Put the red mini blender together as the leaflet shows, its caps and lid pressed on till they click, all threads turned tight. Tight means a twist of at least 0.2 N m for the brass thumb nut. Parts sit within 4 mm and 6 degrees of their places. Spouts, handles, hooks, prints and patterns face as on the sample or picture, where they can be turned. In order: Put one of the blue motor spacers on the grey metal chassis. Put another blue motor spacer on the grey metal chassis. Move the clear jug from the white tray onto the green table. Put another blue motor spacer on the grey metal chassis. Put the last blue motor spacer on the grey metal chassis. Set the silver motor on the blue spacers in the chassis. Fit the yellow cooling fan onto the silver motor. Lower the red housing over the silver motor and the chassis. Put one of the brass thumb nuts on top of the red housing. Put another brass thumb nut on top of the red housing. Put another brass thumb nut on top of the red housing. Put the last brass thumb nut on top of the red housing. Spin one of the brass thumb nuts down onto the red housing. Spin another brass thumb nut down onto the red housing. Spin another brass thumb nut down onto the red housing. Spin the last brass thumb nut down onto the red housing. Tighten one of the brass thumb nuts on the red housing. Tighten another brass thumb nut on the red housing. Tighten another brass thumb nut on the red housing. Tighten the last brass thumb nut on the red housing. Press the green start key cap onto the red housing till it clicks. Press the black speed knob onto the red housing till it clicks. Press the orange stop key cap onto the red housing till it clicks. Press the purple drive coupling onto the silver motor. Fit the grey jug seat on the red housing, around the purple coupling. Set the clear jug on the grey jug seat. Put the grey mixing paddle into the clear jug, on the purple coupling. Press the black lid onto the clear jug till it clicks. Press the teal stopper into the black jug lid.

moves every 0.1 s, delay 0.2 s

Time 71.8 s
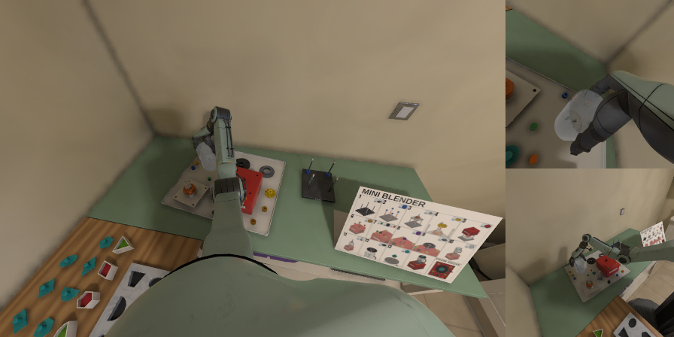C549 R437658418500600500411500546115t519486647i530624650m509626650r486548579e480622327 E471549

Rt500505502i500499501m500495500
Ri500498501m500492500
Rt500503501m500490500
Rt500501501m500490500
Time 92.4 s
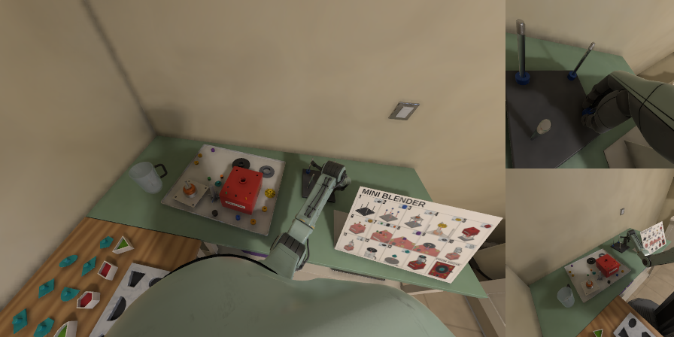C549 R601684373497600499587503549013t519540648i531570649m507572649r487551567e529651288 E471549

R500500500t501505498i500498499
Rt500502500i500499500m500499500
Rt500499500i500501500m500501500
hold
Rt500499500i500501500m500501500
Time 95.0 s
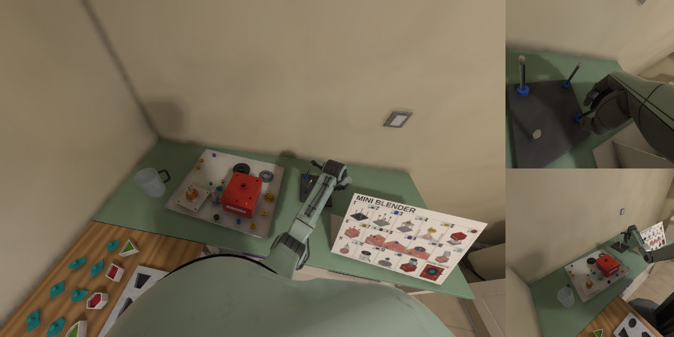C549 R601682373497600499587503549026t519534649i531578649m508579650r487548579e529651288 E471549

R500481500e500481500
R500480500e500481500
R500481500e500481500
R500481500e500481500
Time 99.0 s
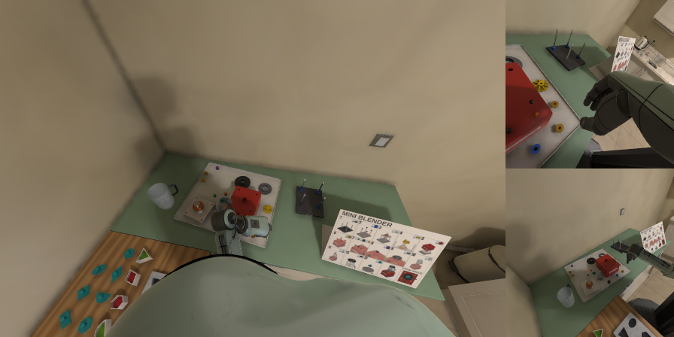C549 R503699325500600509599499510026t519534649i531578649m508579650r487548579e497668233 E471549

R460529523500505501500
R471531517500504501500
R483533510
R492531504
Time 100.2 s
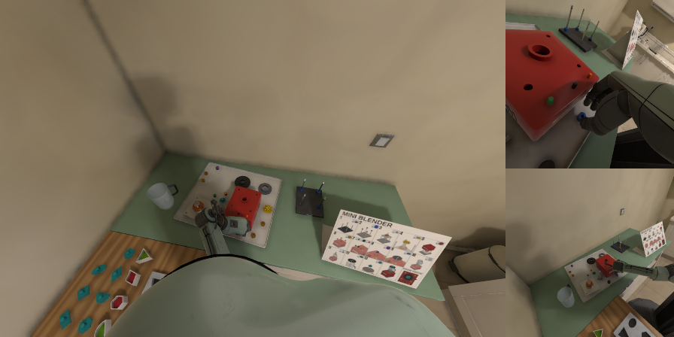C549 R482725336500599511600500501026t519534649i531578649m508579650r487548580e491668249 E471549

R500513500
R500511500
R500509500
R500506500
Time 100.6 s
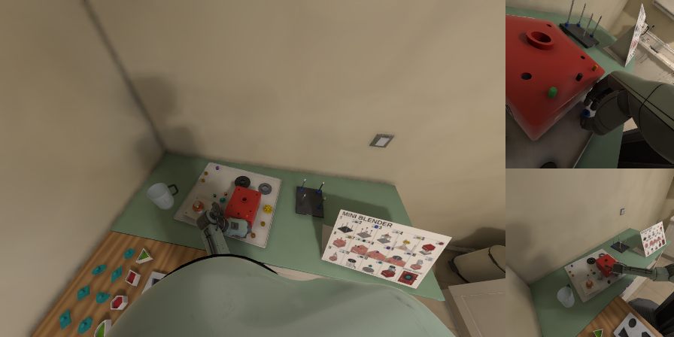C549 R483731336500599511600500501026t519534649i531578649m508579650r487548580e491668249 E471549

hold
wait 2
Rt500503500i500498500m500497500
Rt500505500i500495500m500493500
Ri500492500
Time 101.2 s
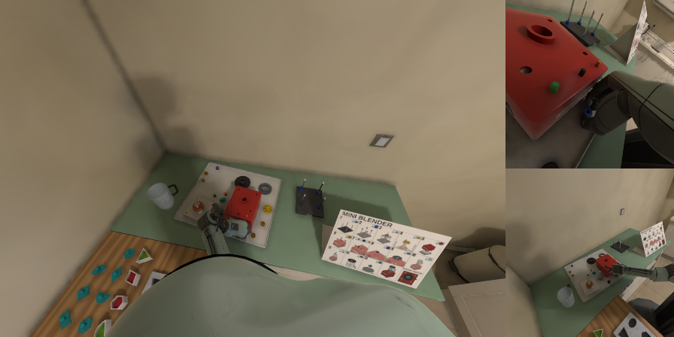C549 R483733336500599511600500501025t519534649i531578649m508579650r487548580e491668249 E471549

Rt500504500i500497500m500495500
Rt500499500i500496500m500495500
Rt500503499i499500500m500499499
Rt501508497i499498499m500498498r500500497
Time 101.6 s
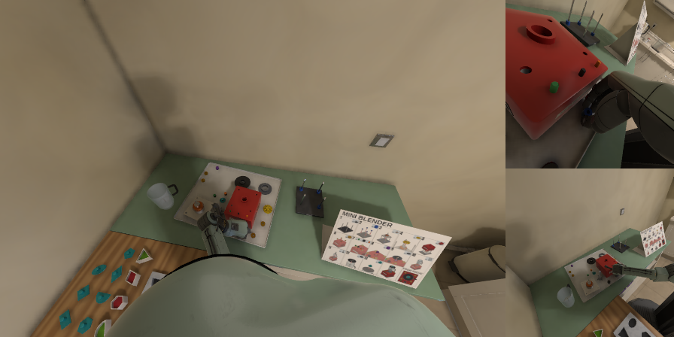C549 R483733336500599511600500501016t520538649i531573650m508573650r487548580e491668249 E471549

Rt501511497r500500496
Rt500508498i500497499m500497499
Rm499496499r500500497
R500496500i499495499r500500497
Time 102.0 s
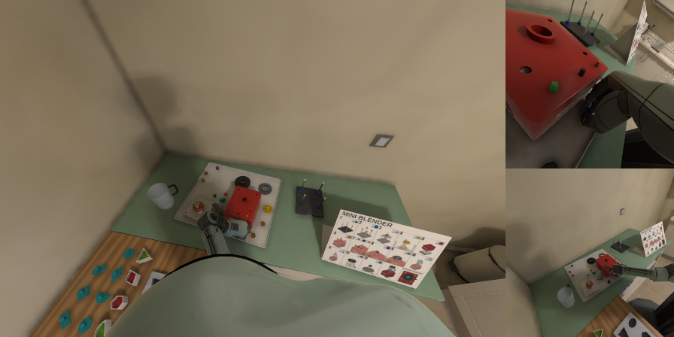C549 R483733336500599511600500501014t520540648i530573650m508573649r487548576e491668249 E471549

R500491500t500507498r500500497
R500486500t500508498m500496498r500501497
R500482500r500501497
R500485500m500496498r500501497
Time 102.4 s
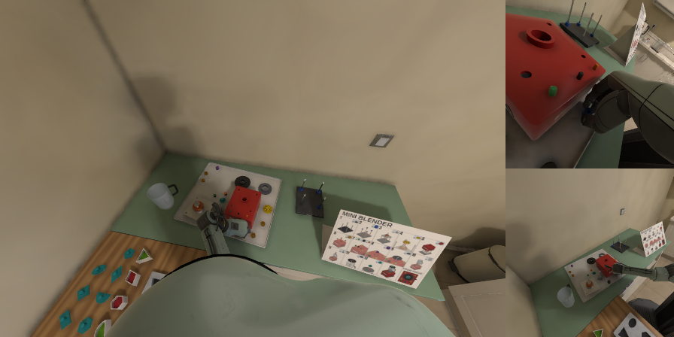C549 R483731336500599511600500501014t520539648i530572650m508572650r487548573e491668249 E471549

R500493500t500509498r500501497
Rt500510497i500495498m500495498
Rr500501498
Rt500511497r500502499
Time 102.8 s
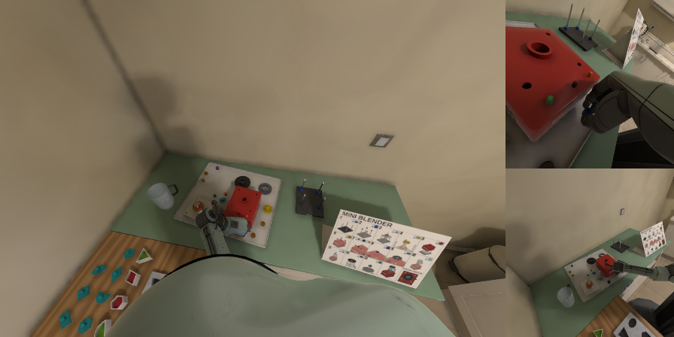C549 R483726336500599511600500501013t520540648i530572650m508572649r487550569e491668249 E471549

R500493500i499495499m500494498
R500482500
R502469501
R505458503499498500500
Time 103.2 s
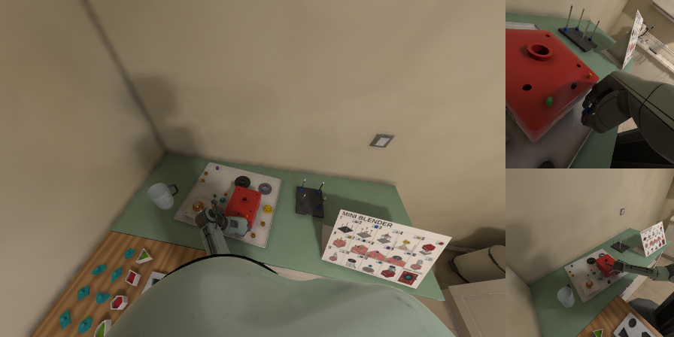C549 R483723336500599511600500501012t520540648i531572649m508572649r487552567e491668249 E471549

R512455506499496500500
R523459511500493500500
R534469515500489500500
R542480518500487499500
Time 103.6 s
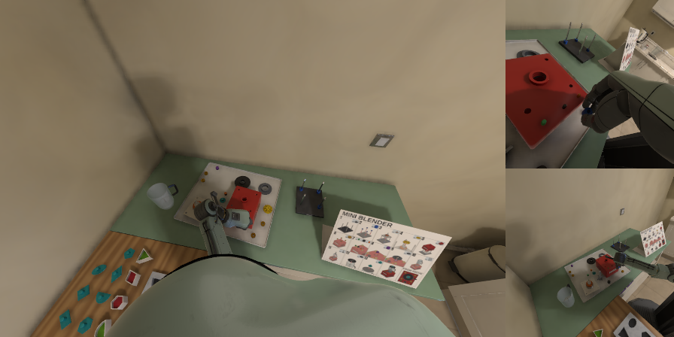C549 R487706338499599510600500505012t520540648i531571650m508572650r487552567e491668250 E471549

R546488520501486499500
R547491521501485499500
R548493521501485499500
R548493522501485499500
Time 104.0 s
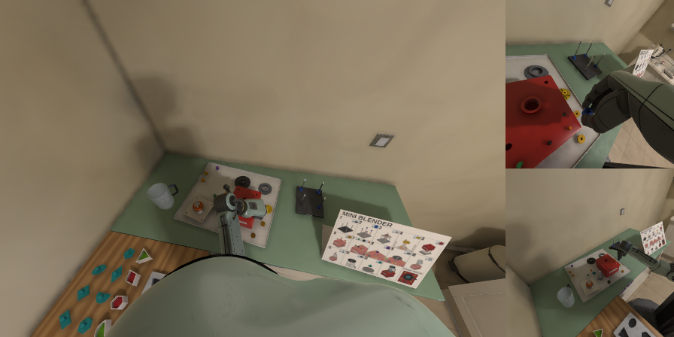C549 R505697346497599510597501525012t520540648i531571650m508572650r487552567e493668249 E471549

R548493522501485499500
R547493521501485499500
R547493521501485500500
R548493522501485500500
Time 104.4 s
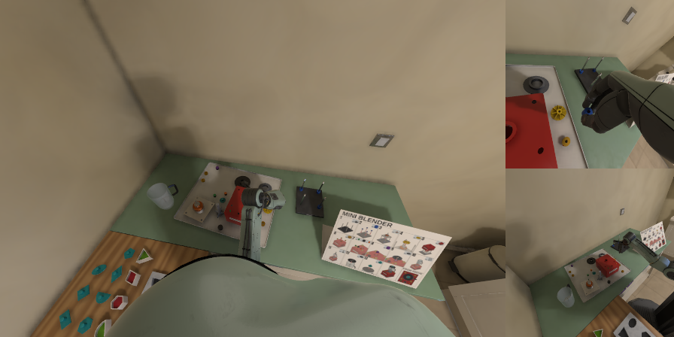C549 R525694356494599508588501547012t520540648i531571650m508572650r487552567e495668252 E471549

R548493522501485499500
R548494521501485499500
R548493521501485500500
R548493521501485500500
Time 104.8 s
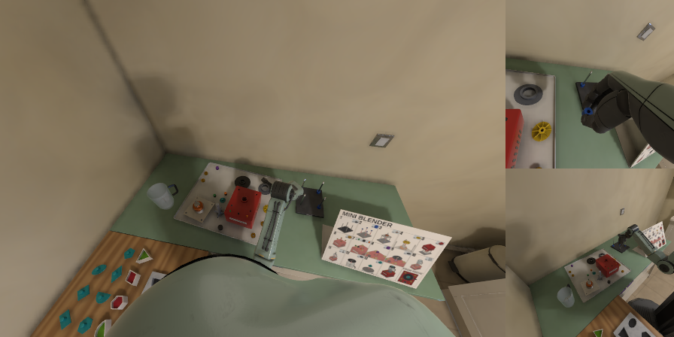C549 R546691365492599507575501566012t520540648i531571650m508572650r487552567e501667261 E471549

R547495521501485500500
R545499521501486500500
R535507516501489499500
R519517509501494499500
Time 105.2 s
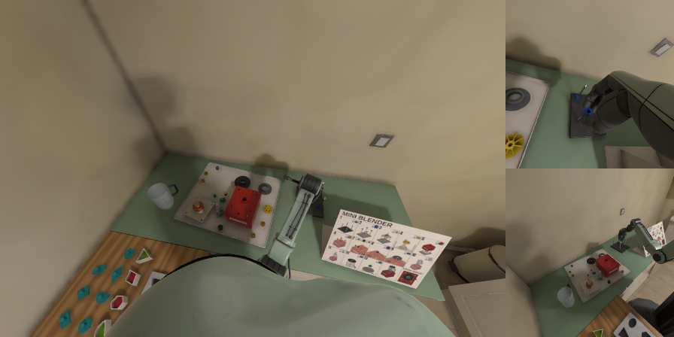C549 R566688374490599505558501581012t520540648i531571650m508572650r487552567e514662274 E471549

R506518503
R501509500501500500500
hold
R500500500
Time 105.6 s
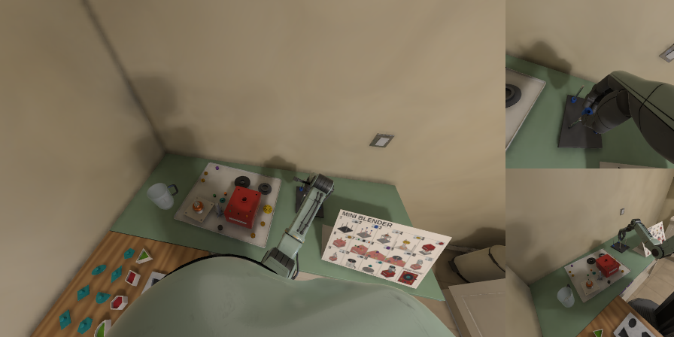C549 R574694378490599505551501586012t520540648i531571650m508572650r487552568e520658278 E471549

Rt499510497
hold
R499501500
R499505498
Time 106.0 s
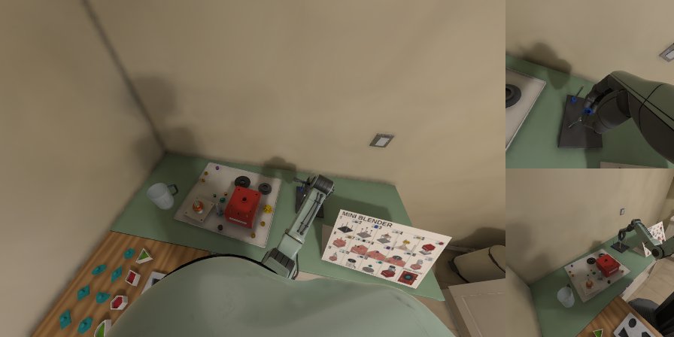C549 R574694378490599505551500586012t520540648i531571650m508572650r487552567e520659278 E471549

R499510497501500499500
R500512498
R500511499
R500508500
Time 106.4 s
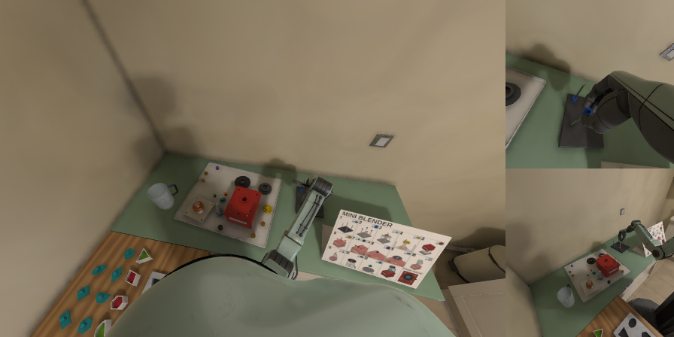C549 R574697377491599506551499586012t520540648i531571650m508572650r487552567e520659277 E471549

R499507500
hold
hold
hold
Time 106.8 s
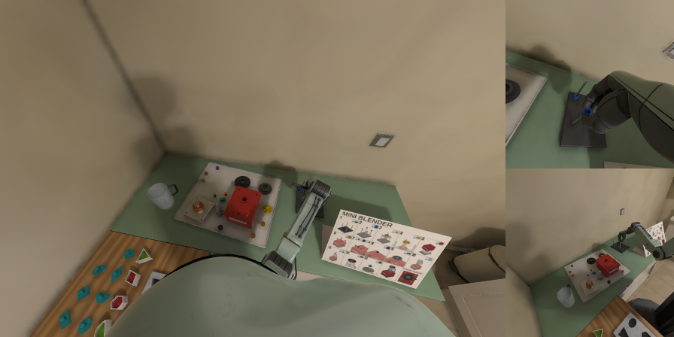C549 R574701377491599506551499586012t520540648i531571650m508572650r487552567e519660276 E471549

R500504500
R500509500
R500513500
R500515500
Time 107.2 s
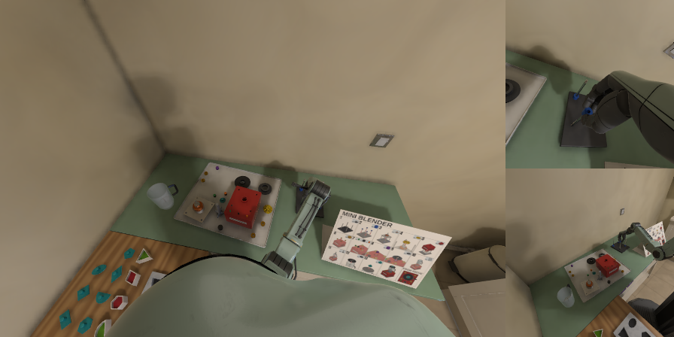C549 R574702377491599506551499586012t520540648i531571650m508572650r487552567e519660276 E471549

R500518500
R500522500i499494498
R499523500
R499523500
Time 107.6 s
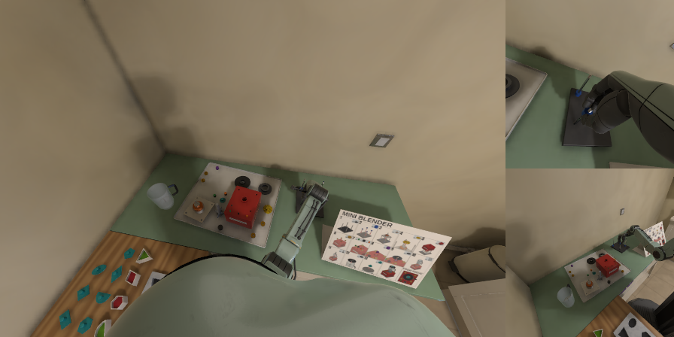C549 R574709377491599506551500586012t520540648i531571650m508572650r487552567e518660275 E471549

R500523500
R500523500
R500522500
R500521500
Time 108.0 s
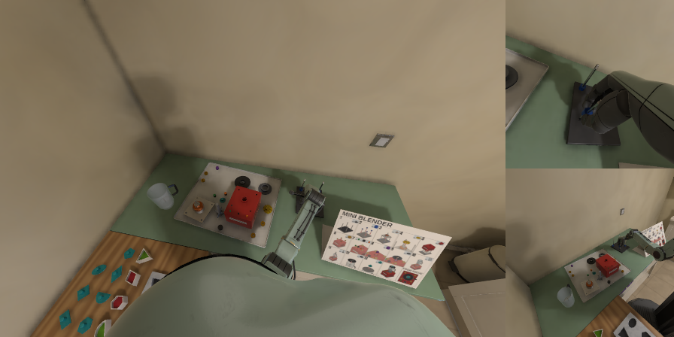C549 R574720377491599506551500586012t520540648i531571649m508572650r487552567e518660275 E471549

R500517500
R500512500
hold
R499502499
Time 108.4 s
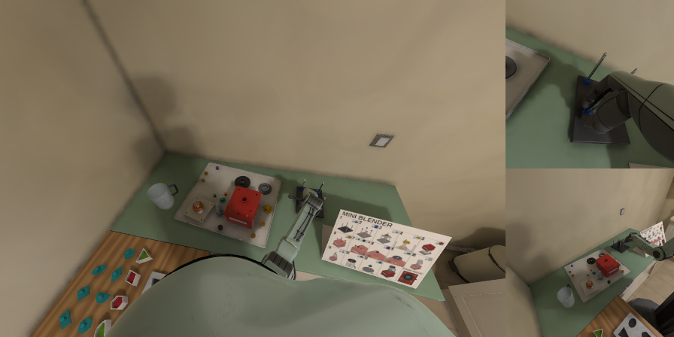C549 R574728377491599506551499586012t520540648i531571649m508572650r487552568e519660275 E471549

hold
hold
hold
Rt499506499i499497499m500497499
Rt500501500i500499500m500499500
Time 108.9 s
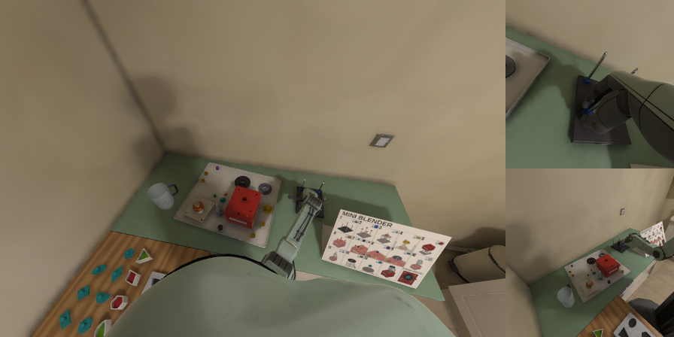C549 R574728377491599506551499586012t519540648i531571649m508571649r487552567e519660276 E471549

Rt500499500i500501500m500501500
hold
Ri500501500m500501500
Rt500499500i500502500m500501500
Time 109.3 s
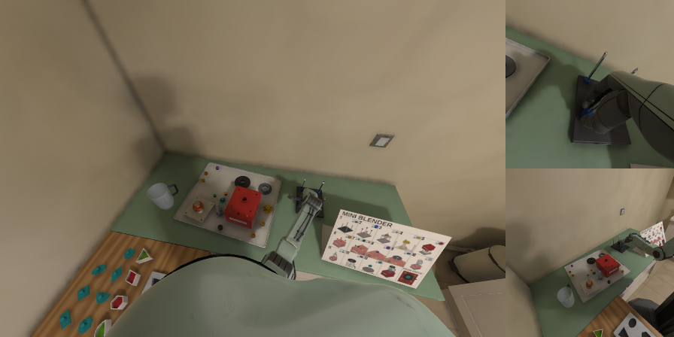C549 R574728377491599506551499586015t519538649i531571650m508572650r487552567e519660276 E471549

Rt500496500i500505500m500505500
hold
Rm500504500r500499502
Ri500502500r500497507
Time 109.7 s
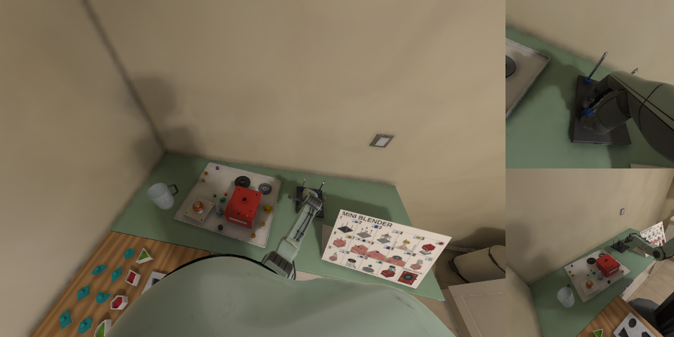C549 R574728377491599507551499586019t519536648i531574649m508574650r487552567e519660276 E471549

R499500499r500497508
R499496499r500498508
R499494499r500499505
R500495500i499501500r500500503
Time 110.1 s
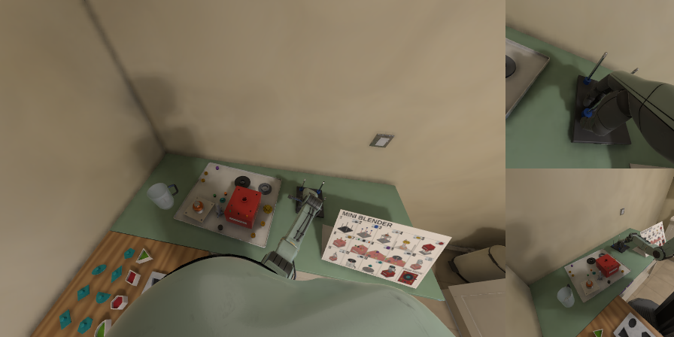C549 R574728377491599506551499586025t519534648i531578649m508578650r487549574e519660276 E471549

Rr500500502
hold
hold
R500487500t500496500i500504500m500504500
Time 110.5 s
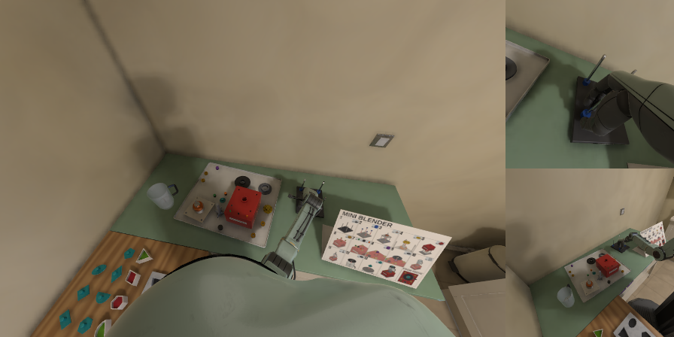C549 R574727377491599506551499586026t519534648i530579649m508578650r487548579e518660275 E471549

R500471500t500493500i500507500m500508500
R499457500t500490500i500510500m500510500
R496450499t500489500i500510500m500511500
R488450499t500489500i500511500m500511500
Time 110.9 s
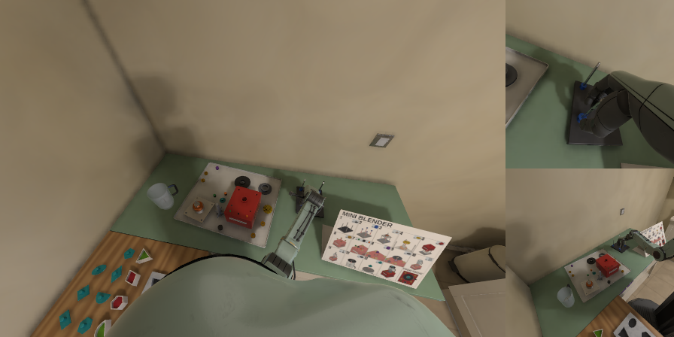C549 R574718377491599507551499586036t519529648i530584649m508584650r487548580e518660275 E471549

R476455500t500490500i500510500m500510500
R461469500499500500500m500506500
R451483499
R445495498498500499500
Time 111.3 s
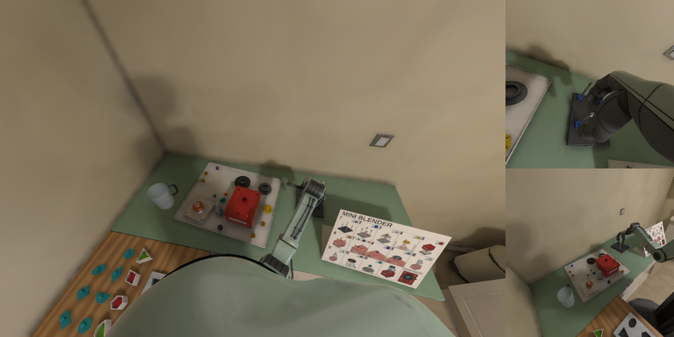C549 R566698377491599507552498586063t519516649i530597650m508598650r487548580e516661274 E471549

R444500498
R444503498
R445503498499500500500
R445503498
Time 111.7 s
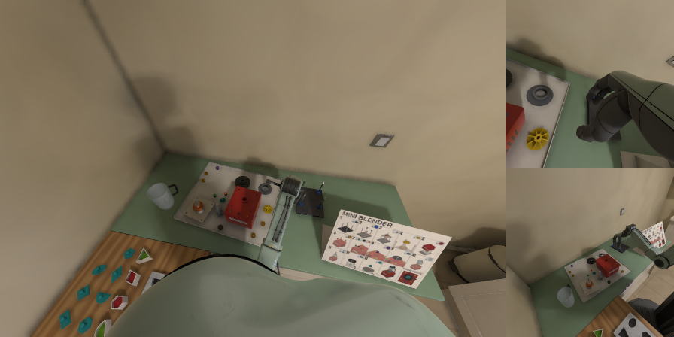C549 R543695376493600505552499585066t519514649i530599649m508599650r487548580e506664269 E471549

R444503498499500500500
R444503498
R445503498499499499500
R445503498
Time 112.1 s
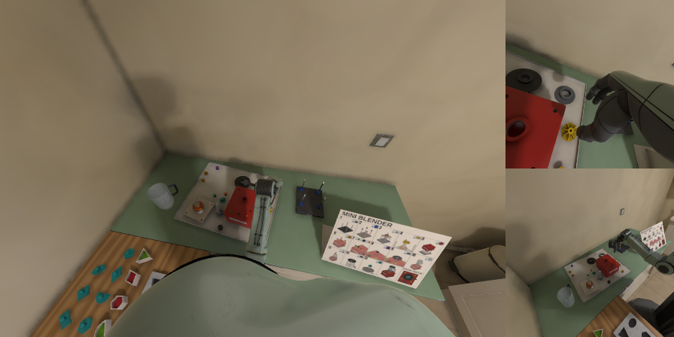C549 R518697375494600504552499585066t519514649i530599649m508599650r487548580e499666264 E471549

R445502499
R445502498499500500500
R445502498
R445503498499500500500
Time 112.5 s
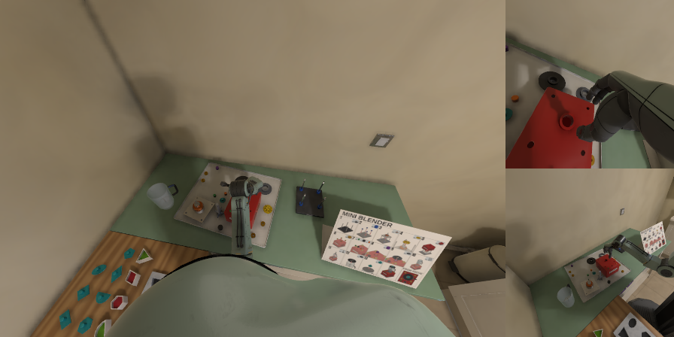C549 R494698374496600503552499585066t519514649i530599649m508599650r487548580e493667262 E471549

R446503498499500500500
R446502498499500499500
R445502499
R445503498499500500500
